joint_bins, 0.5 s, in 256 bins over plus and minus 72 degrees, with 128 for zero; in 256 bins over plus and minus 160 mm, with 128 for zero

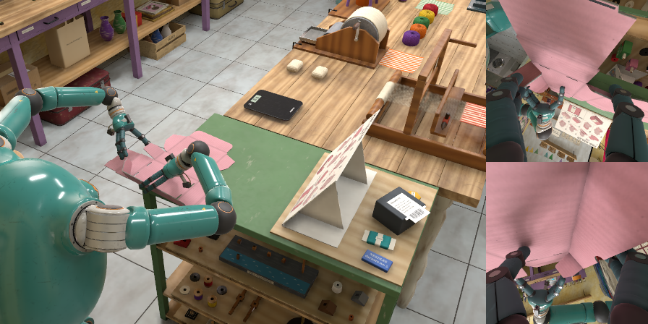R joints 73 43 -54 88 -73 69 48, 462 10 883, -24 66 -71, -97 -10 23, 109, tips 0 -66 144, 12 60 146, -12 60 146. L joints 86 58 -81 61 -32 76 17, 543 174 892, -22 -74 -63, 93 3 -36, 126, tips 0 75 145, 12 -74 147, -12 -74 147. Torso joints 451. Base. Camera -471 -965 2057, 65 42 -63, 56 -83 2

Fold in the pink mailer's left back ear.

128 128 128 128 128 128 128 190 128 128 128 128 128 128 128 128 128 134 122 129 138 125 117 143 255 128 128 128 128 128 128 128 128 128 128 128 128 128
